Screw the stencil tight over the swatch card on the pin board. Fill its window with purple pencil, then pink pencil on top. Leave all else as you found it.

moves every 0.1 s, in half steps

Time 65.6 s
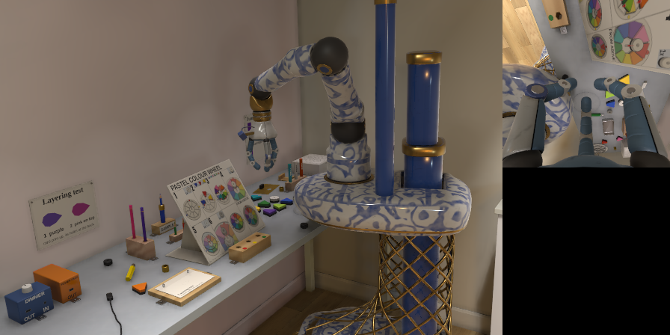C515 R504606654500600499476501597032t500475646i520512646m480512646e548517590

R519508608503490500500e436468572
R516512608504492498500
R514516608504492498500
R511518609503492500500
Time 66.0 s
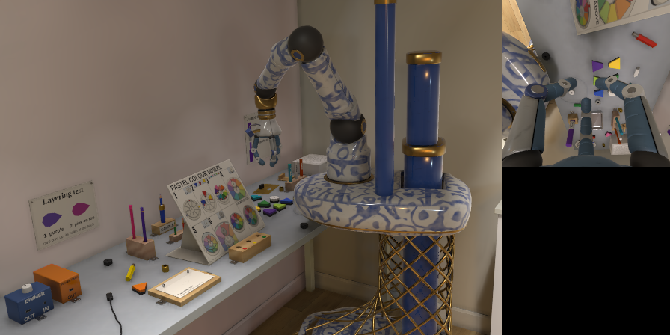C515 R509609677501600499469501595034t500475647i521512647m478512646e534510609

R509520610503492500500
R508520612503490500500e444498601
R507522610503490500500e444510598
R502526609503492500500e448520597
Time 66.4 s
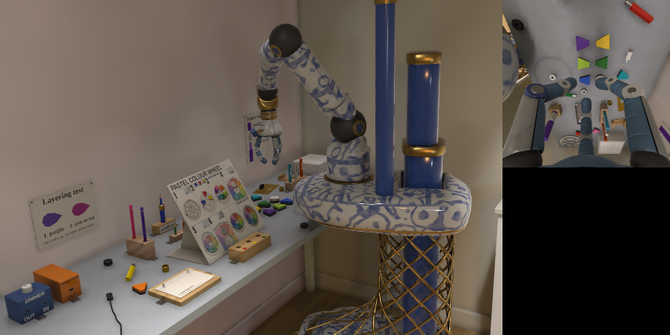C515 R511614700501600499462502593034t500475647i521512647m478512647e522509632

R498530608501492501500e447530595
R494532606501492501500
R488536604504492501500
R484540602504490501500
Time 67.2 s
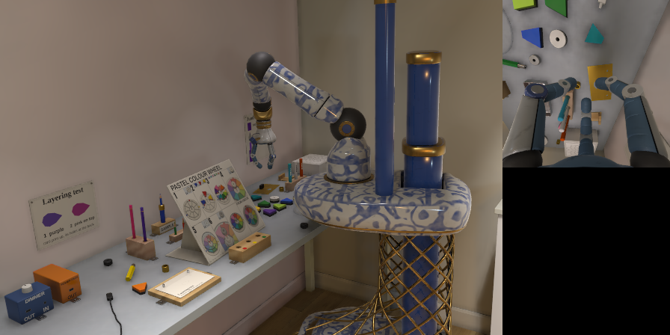C515 R506630746501600499451501587034t500475647i521512647m478512647e505530673

R484544600501490501500e499566584
R485546593501492501500e506566579
R490546567503492503500e506554558
R493542540503492503500
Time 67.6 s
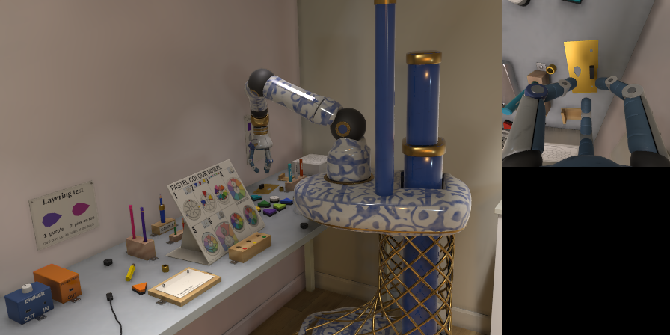C515 R503640764501600499445501583034t500475647i521512647m478512647e506544690

R495526517
R497508506501498501500
hold
hold
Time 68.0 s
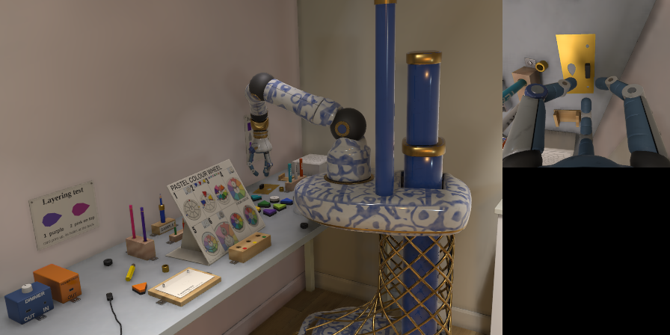C515 R502643766500600500443500582034t500475647i521512647m478512647e506547692

hold
R497532497500498500500t500501500i498499500m501499500
R494562497500496500500t500507497i491495496m509495496
R494562497t500502500i498499500m502499500
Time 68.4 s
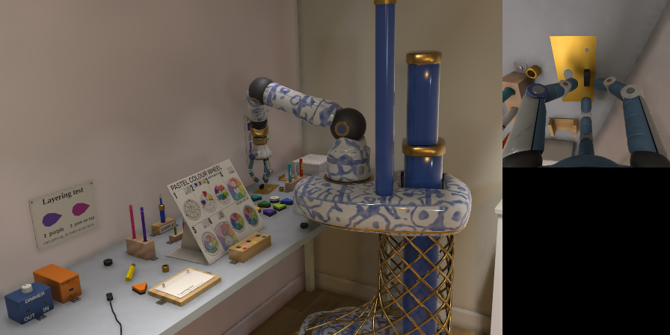C515 R501652766500600500441500581025t500478645i517510645m482510645e506550694

R499546499t500505498i493496497m507496497
R500526500t500511496i486492493m513492493
Rt500501500i499499500m501500500
Rt500496502i507504503m494503503
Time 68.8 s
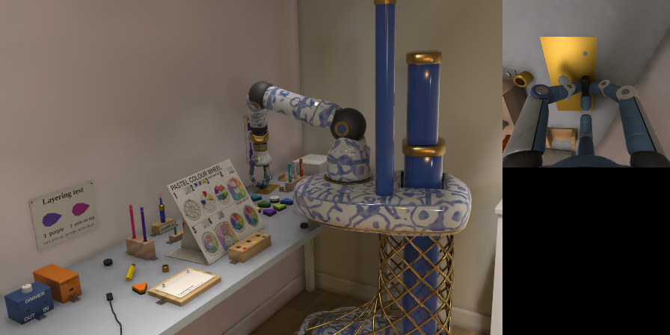C515 R501657766500600500441500581013t500483644i511507643m488507643e505554695

Rt500493503i511506504m491506505
Rt500496502i507504503
Rt500499501i502501501m498501501
Rt500502500i498499500m502499500
Rt500508500i492496500m508496500
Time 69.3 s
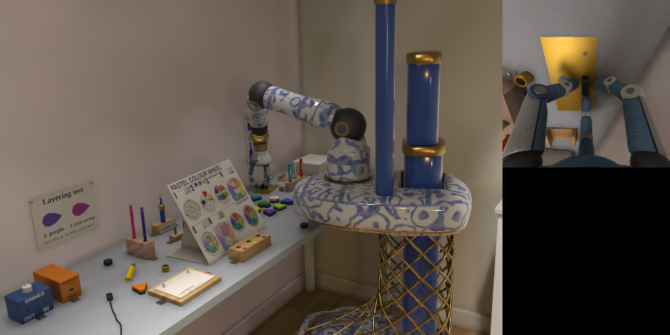C515 R501656766500600500441500581028t500478647i519511647m481511647e505554695

Rt500503499i496498499m503498499
Rt500511495i486492493m513492493
Rt500511495i485491492m514492492
Ri487492493
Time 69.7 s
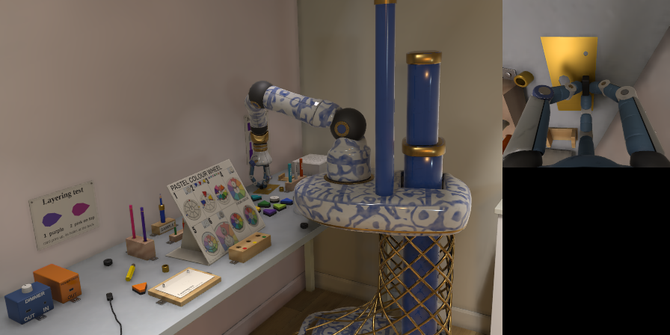C515 R501657766500600500441500581009t500486644i510506644m490506643e505554695

Rt500509497m510494495
Rt500509496i489493494m511494494
Rt500510495i488492493m511493493
Rt500511494i487492492m512492492
Rt500512494i486491491m513492492
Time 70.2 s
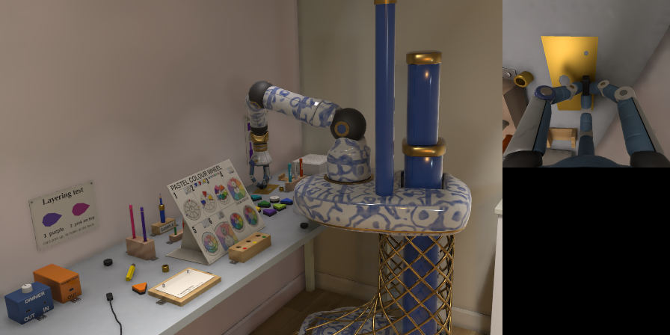C515 R501657766500600500441500581007t500487645i510506644m491505644e505554695

R500494500t500512493i486490490m514492491
R500468500t500513493i485490490m515491490
R500438497t500514493i484489489m516491490e499466480
R499418483t500515492i483489488m516490489e496452466
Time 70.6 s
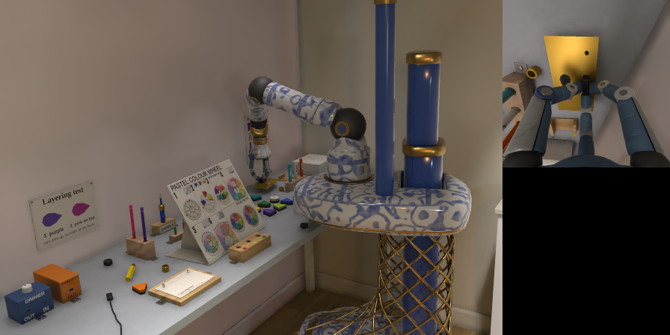C515 R501647765500600500441500581007t500487645i509506644m491505644e505550693

R499416463500498500500t500516491i482489487m517490488
R496436434i482488486m518490487
R498464408499498499500t500517490i481487486m519489487
R505480398t500518489i480487485m520489486
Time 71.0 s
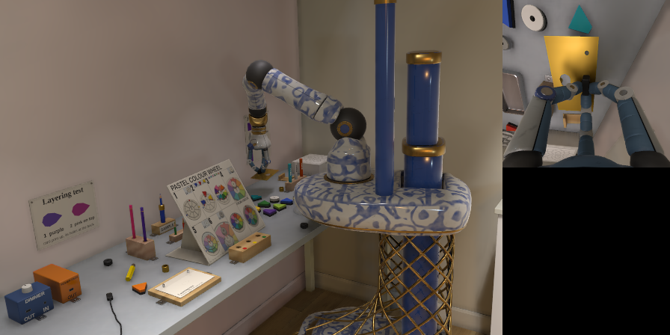C515 R501636749499600501440499580006t500487645i509506644m491505643e505535679

R516486398499498499500t500519488i479487484m520488485e501448419
R529488399499496499500i478486483m521488484
R538488401t500520487i478485482
R546488404499498499500i477485481m522487482
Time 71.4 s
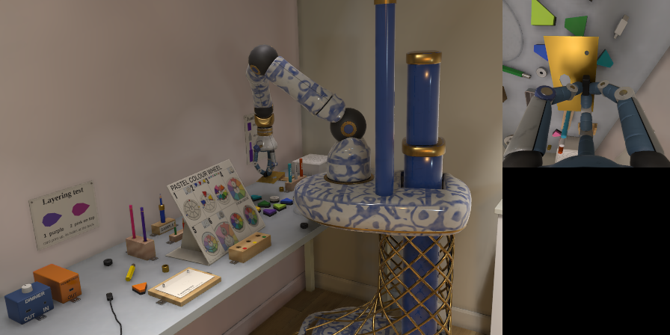C515 R507633727499600501438499579006t500488644i509506644m492505643e508523663

R549490403t500521487i476484481m523487482
R548490405499498499500e538454439
R546488406
R544490415
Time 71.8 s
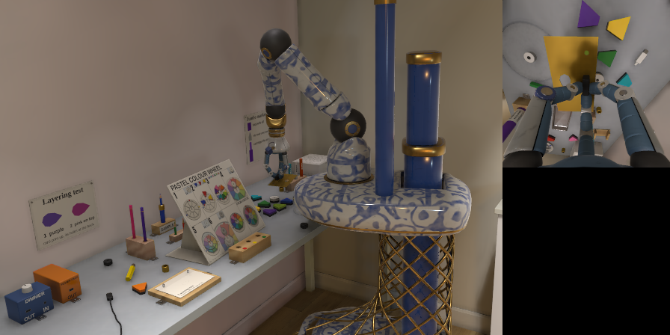C515 R517630706499600501438499578006t500488644i509506644m492505643e517511650

R539492429
R523496458
hold
hold
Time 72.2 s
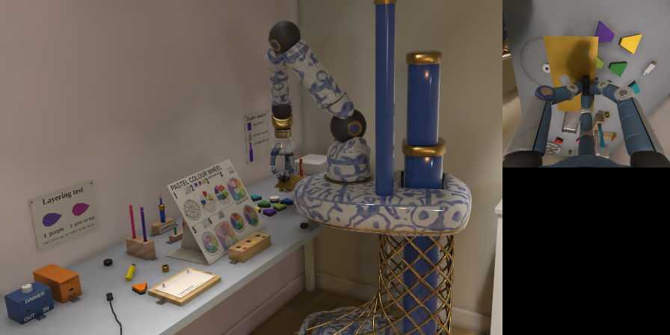C515 R521630699499600500438499578006t500488644i509506644m492505643e524506645

hold
R500498500499498499500
B500503499
B499507497
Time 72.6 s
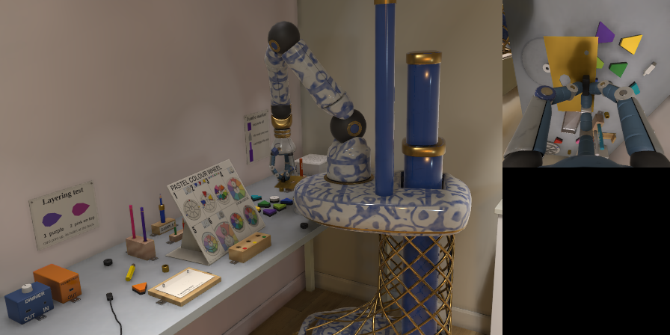C515 R521630698500600500437500578006t500488644i509506644m492505643e523506644

B499513495
B499518493
B499523491
B498527489
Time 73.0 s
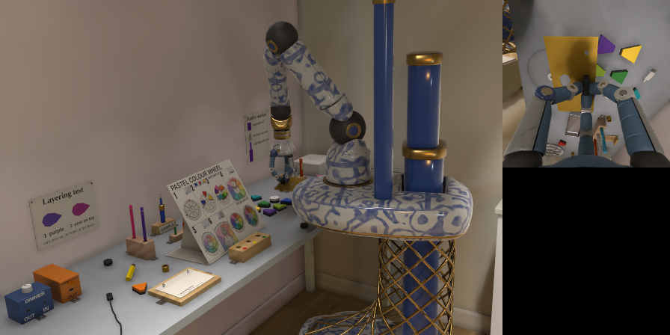C515 R521630691500600500439500579006t500488644i509506644m492505643e522506638

B498532488
Rt500521486i476483480 B498536486
B498539485
B497543483
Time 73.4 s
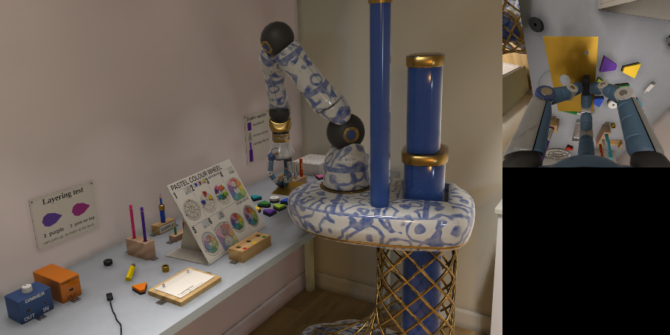C515 R519630678500600500442500582006t500488644i509506644m492505643e518506626

B497546482
B497549481
B497550481
B497552480
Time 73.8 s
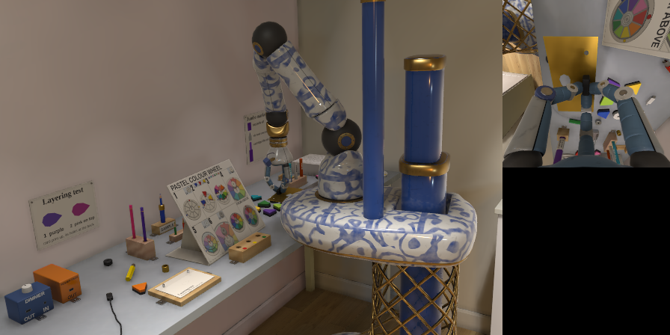C515 R516630661500600500447500585006t500488644i509506644m492505643e512506609

B498553479
B498554479
B497553479
B497552479
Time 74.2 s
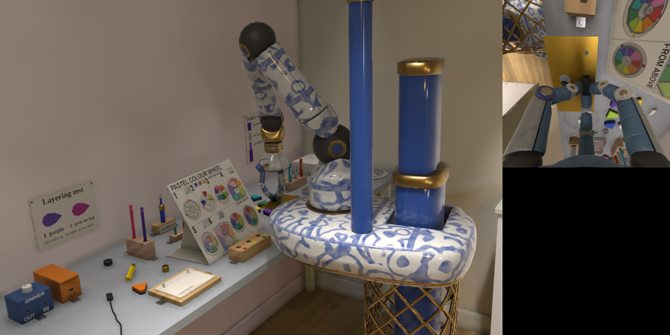C515 R511630642500600500453500588006t500488644i509506644m492505643e503506591

B497552480
B497551481
B497548481
Rm522487483 B498546482
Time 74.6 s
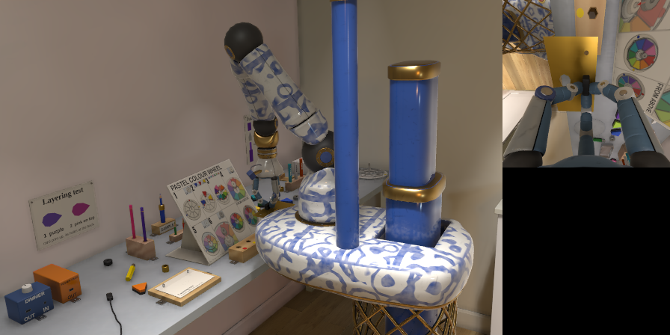C515 R505630625500600500459500591006t500488644i509506644m492505643e495506574

B498543483
B498540484
B497536486
B498532488
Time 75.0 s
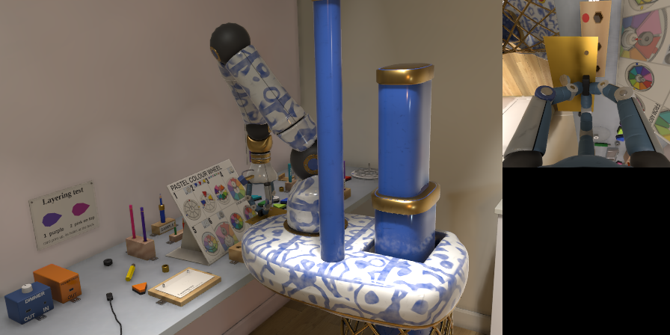C515 R500630612500600500463500593006t500488644i509506644m492505643e487506561

B498527489
B499523491
B499518493
B499513495
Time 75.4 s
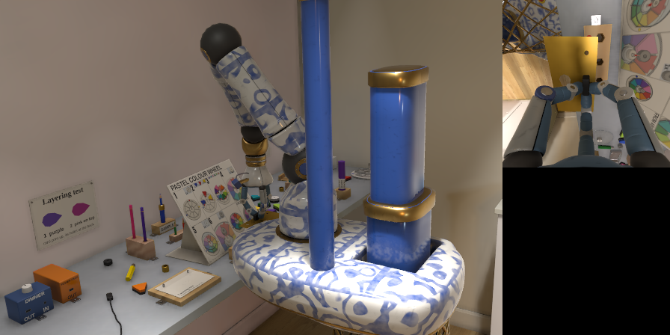C515 R497630605500600500465500594006t500488644i509506644m492505643e482506553

B499507497
hold
hold
hold
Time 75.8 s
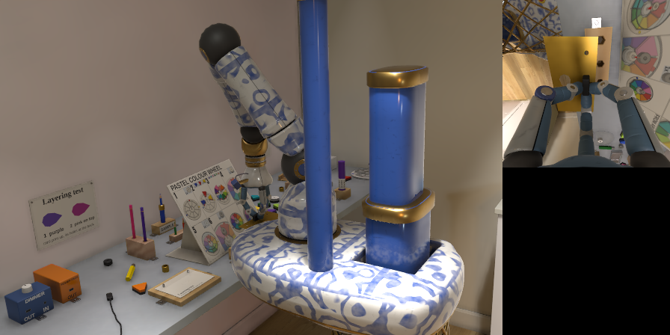C515 R497630604500600500466500594006t500488644i509506644m492505643e481506552

hold
R473500477t501522486i477482480
R447502452500498500500
R431504439
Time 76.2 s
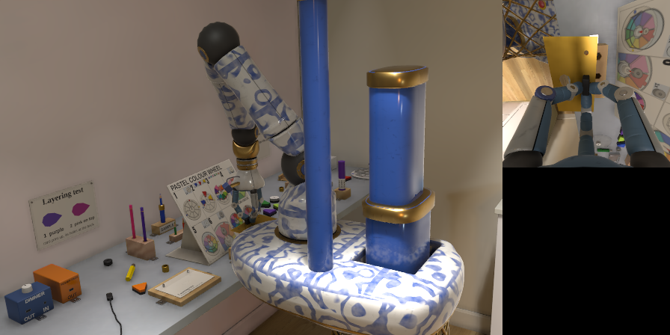C515 R489630597500600500465500594006t500488644i509506644m492505643e481506547

R427504437500498500500e491502432
R427504433e491506432
R425504432499498502500e496506435
R427506433499496502500
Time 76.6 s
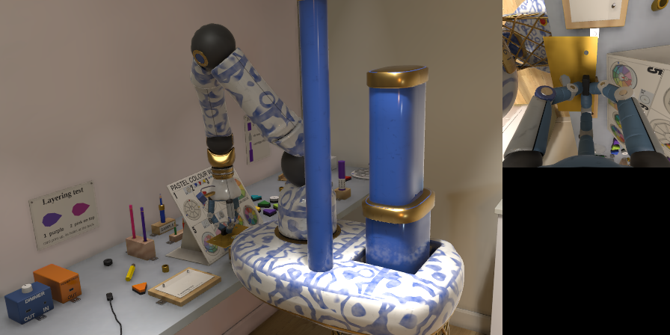C515 R473632582500600500463500593006t500488644i509506644m492505643e479507531

R424508434
R423508437t501522485m521487484
R419510442499498502500
R416516447e477532453
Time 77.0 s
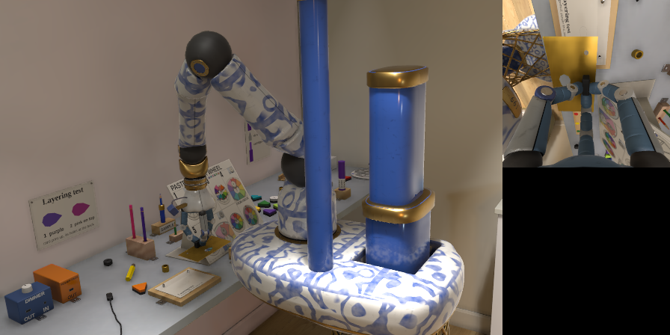C515 R455634569500600500462500592006t500488644i509506644m492505643e477511519

R416522452499498502500e469540458
R427536461499496502500
R444552473
R467554485
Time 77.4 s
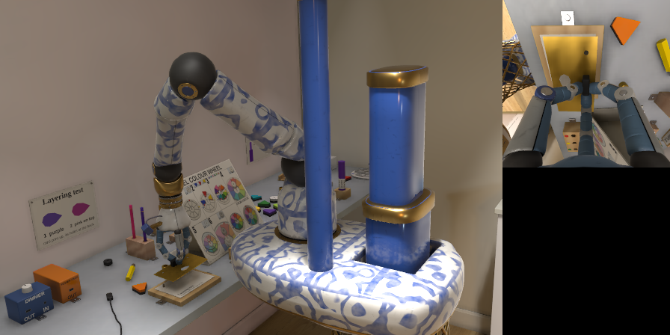C515 R441644561500600500460500592006t500488644i509506644m492505643e469520512

R488546497
R501524503
R501506503
hold
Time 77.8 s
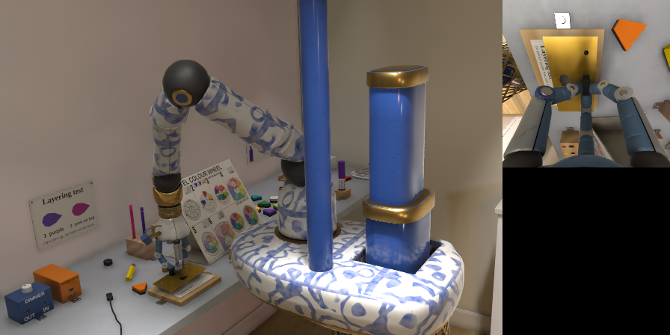C515 R440649561500600500460500592006t500488644i509506644m492505643e465524513

hold
hold
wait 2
R503502503500498500500
R505506504
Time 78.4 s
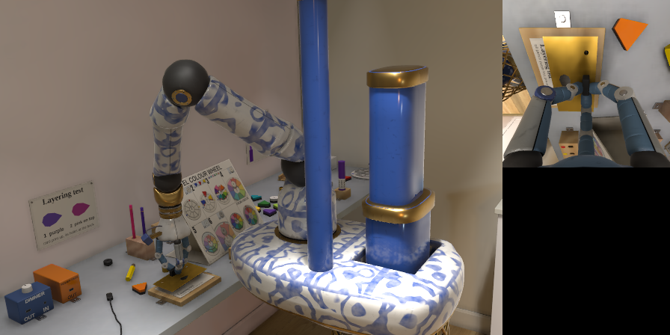C515 R441649561500600500459500591006t500488644i509506644m492505643e465524514

R503508503
R502508501t501522485i476482479m520487485
R500510500
R500510500
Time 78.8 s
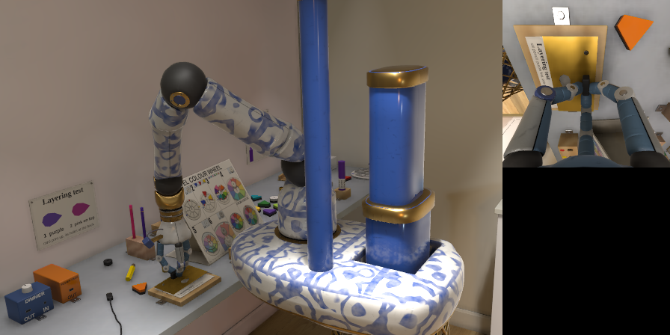C515 R441651561500600500459500591006t500488644i509506644m492505643e464525515

R500508500
R500508500e493512497
R500510500e493512497
R500510500
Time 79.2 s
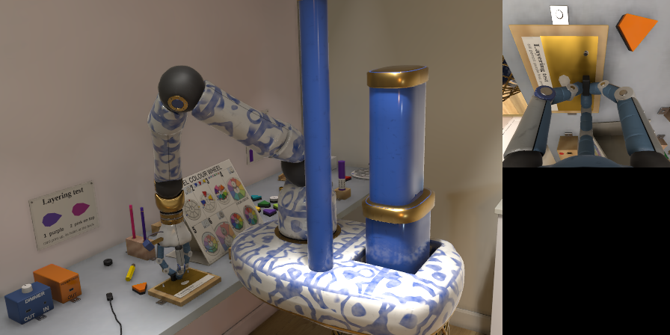C515 R441653561499600500459500591006t500488644i509506644m492505643e462527515

R500498500
hold
hold
hold
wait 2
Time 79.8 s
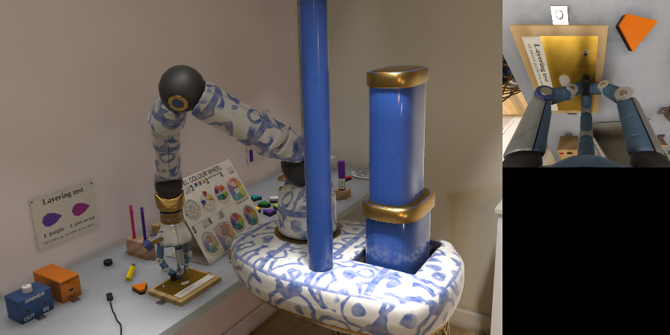C515 R441653561500600500459500591006t500488644i509506644m491505644e463527515

Rt501514492i485488489m513492492
Rt500502499i497498499m502499499
Rt500499500i501500500m499500500
Rt500499500i501501500m499501500
Rt500499499i501501499m499501499
Rt500498500i502501500m498501500
Rt500497500i503501500m497502500
Rm498501500
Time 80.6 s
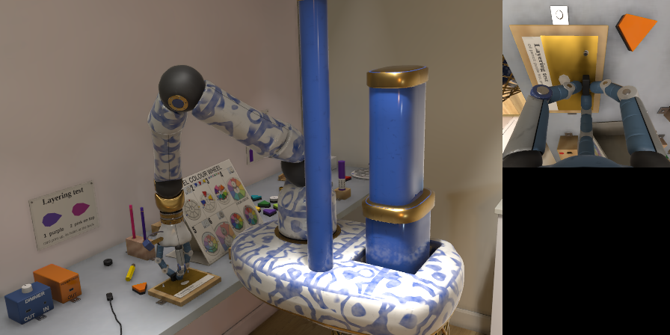C515 R441653561500600500460500591015t500483644i513508644m488507644e463527515

Ri503502501m496502501
Rt500497501i504502501m495503502
R502498501t500496502i504502502m495503503
R502496501i504502502m496502502
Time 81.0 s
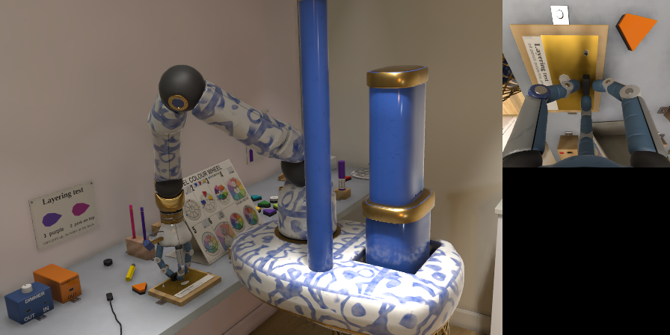C515 R441652561500600500459500591024t500480646i517510646m483510646e463526515

R500496500m497501501
Rt500499500m498501500
Rt500499500i501500500
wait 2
R500472500501498498500t500495500i504502500m496502500
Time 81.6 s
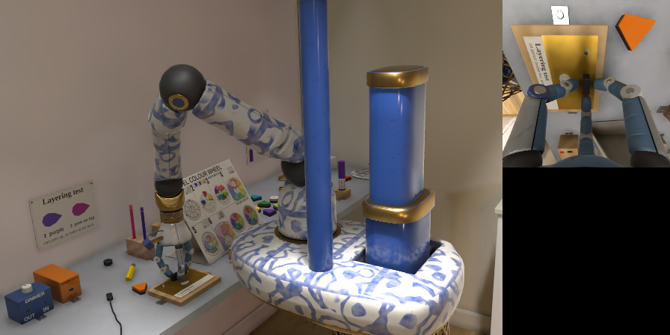C515 R441652561500600500460500591028t500478646i519511647m481511646e463526515

R505444504501496498500t500494500i505503500m495503500
R523438521500484500500
R544446544498472499500
R563466561498466499500e521462551
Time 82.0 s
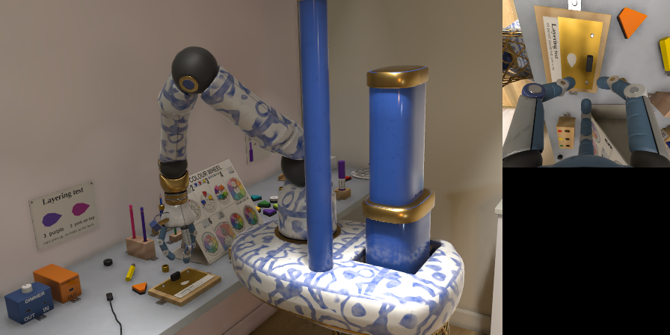C515 R446640566500600500449500586039t500472646i524514647m476514646e471516518

R572488569500464500500e512472562
R576498575501464498500e507478573
R576500575501466498500e507484578
R576500575501466498500e509488578
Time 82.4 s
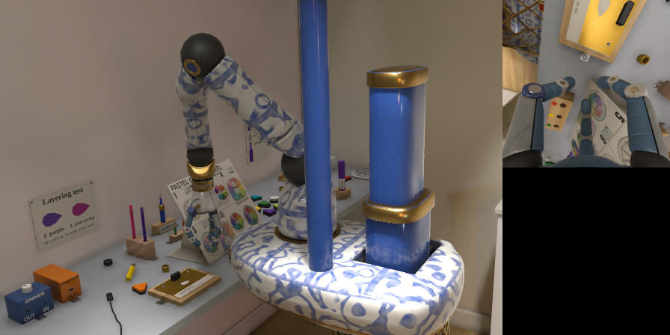C515 R463638582500600500427500569039t500472646i524514647m476514646e473511534

R574500574501466498500e512492577
R573500578501464498500e513496578
R571500577500464500500e514500576
R573502578500466500500
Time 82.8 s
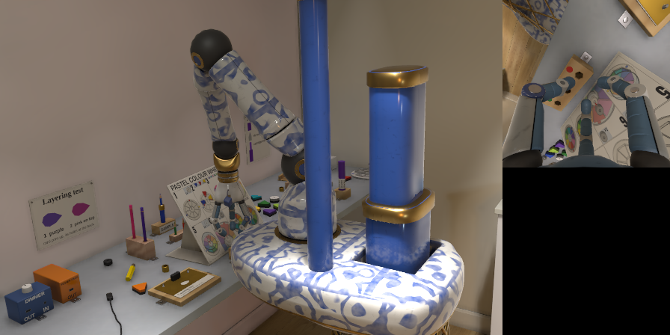C515 R479638599500600499412500547039t500472646i524514647m476514646e477510552

R573502576501466498500
R572500576503464499500
R571500577502464501500e526510570
R571500577500466500500
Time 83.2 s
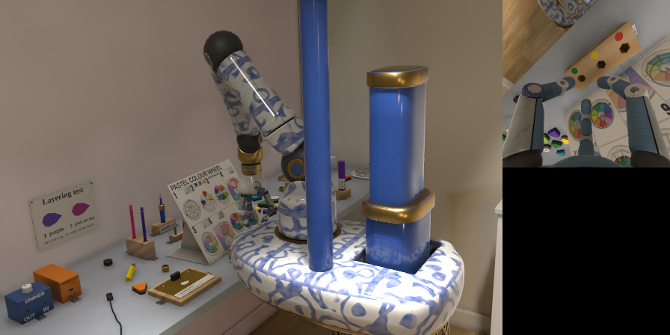C515 R496638617499600500402499521039t500472646i524514647m476514646e483511569

R571500577501466498500
R573502576503466499500
R573502576503466499500
R570502575501474498500e530528559
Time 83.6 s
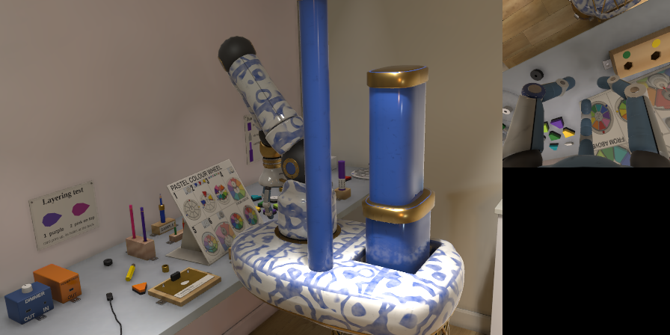C515 R512639634500600500400500495040t500472646i524514647m476514646e491515584

R567504571500482500500e526532555
R555504559502490501500
R540502542
R521500522
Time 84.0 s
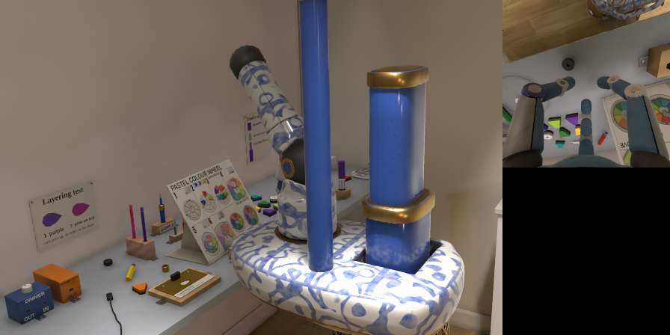C515 R524640647500600499401500486040t500472646i524514647m476514646e496521595

R506500507
hold
hold
hold
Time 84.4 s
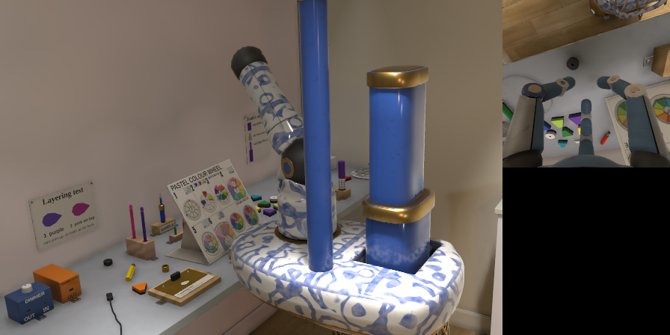C515 R525640648500600500401500486040t500472646i524514647m476514646e497521595

R517520501t500501499i497498499m502499499
R535542500t500505498i492496497m507496497
R541554501t500501500i497498499m502499499
R535554500t500505499i493496498m507496498
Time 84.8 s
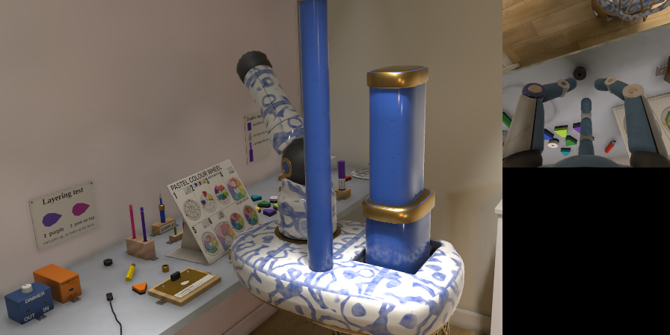C515 R531648648500600500401500486031t500475645i519511645m480512645e501526601

R520546500t500498502i504502502m497502502
R506534501e501524518
R502518501e494514508
Rt500499500e497504503
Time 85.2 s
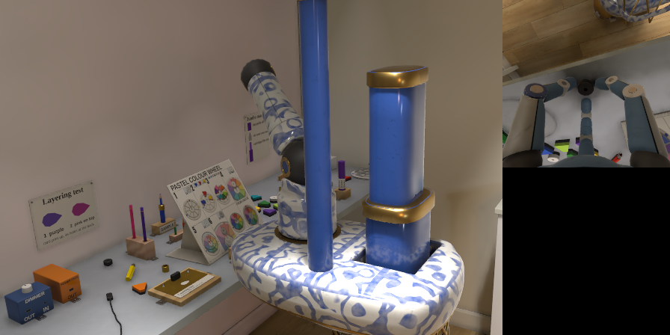C515 R534655648500600500401500486036t500474647i522513646m478513646e502531605

hold
hold
hold
R500502500t500505500i496497500m504498500
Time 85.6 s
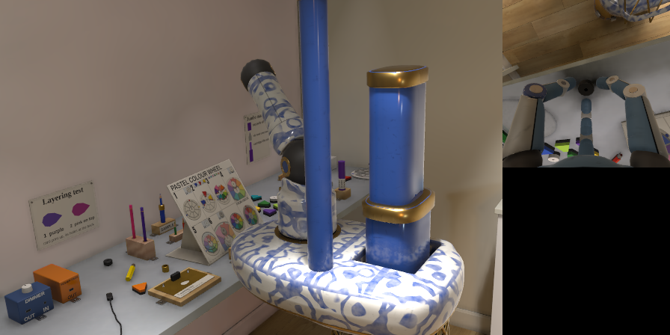C515 R534655648500600500401500486037t500473646i523513647m477513646e502531605

R500504500
Rt500505500i495497500m504498500
Rt500505500i495498500m504497500
R500500500t500505500i495498500m504497500
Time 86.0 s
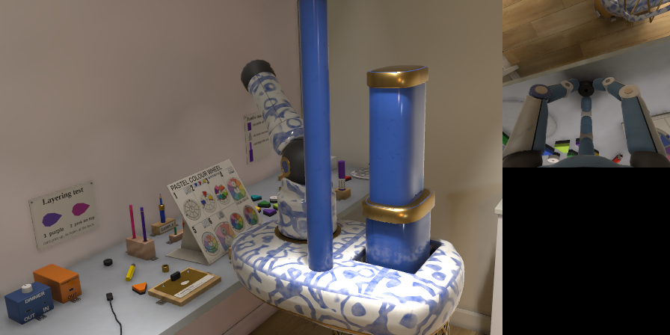C515 R534656648500600500401500486025t500480647i517510647m482510647e502531606

Rt500505500i495497500m504497500
Rt500501500i499499500m501500500
Rt500504498i494496497m506497497
Rt500508496i489493493m511494494
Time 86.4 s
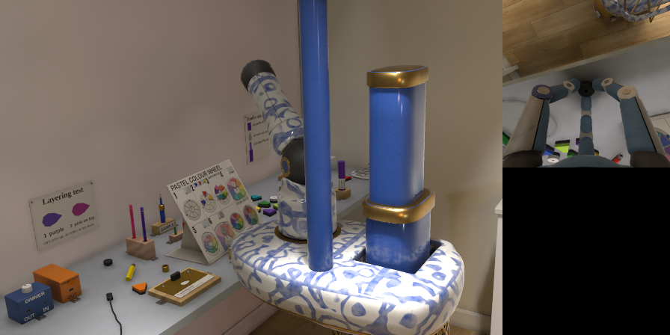C515 R534656648500600500401500486022t500481647i516510647m483510647e502531606

Rt500511494i485491491m514492492
R500494500t500511495i486491492
R500462500500496500500i487492493
R497428497500490500500
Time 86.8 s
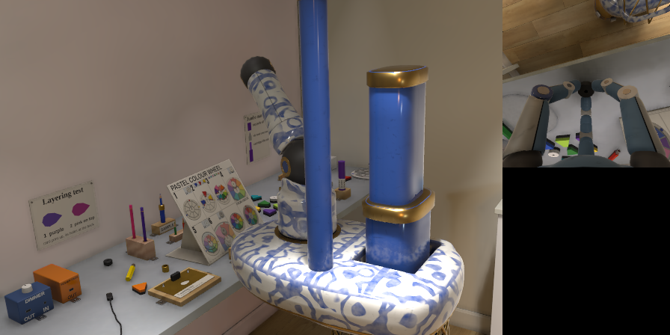C515 R534650648500600500401500484020t500482646i515509646m484509646e502529604

R480418480500480500500m513493494
R462428463498468499500
R442454448498464499500
R429480433498462499500e477458439
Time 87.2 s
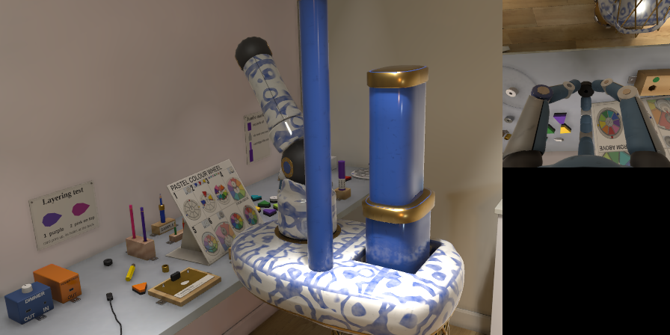C515 R524637639500600500408500461020t500482646i515510646m484509646e500515591

R424494429498462499500e478466442
R425498427500464500500e482470446
R427500428500464500500e486474448
R427500428497462501500e487478450
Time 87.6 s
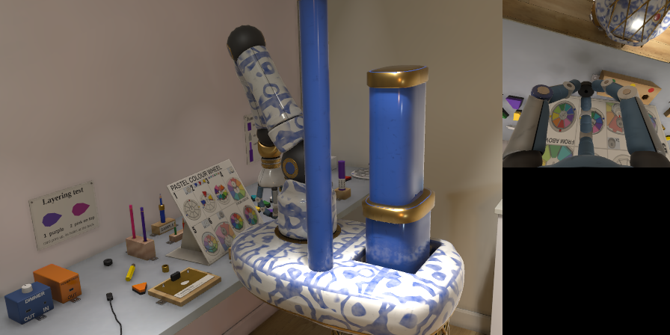C515 R507637623501600501423501436020t500482646i515510646m484509646e496508578

R425500427497462501500
R427500428498464499500
R427500428498464499500
R427500428499464502500i488491493m513493493
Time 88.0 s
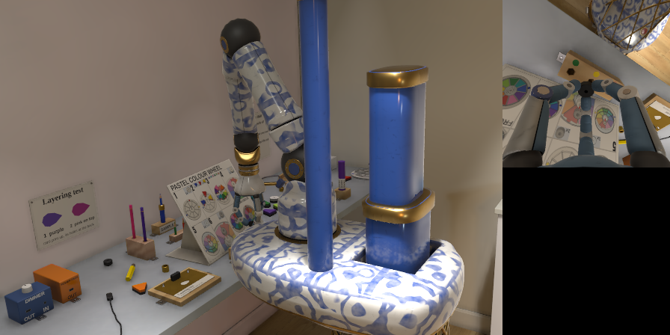C515 R490637607501600500444501417020t500482646i515510646m484509646e493504567

R428500426499464502500
R427498428499462502500e482494452
R425500427497462501500e479496454
R424500429498464499500
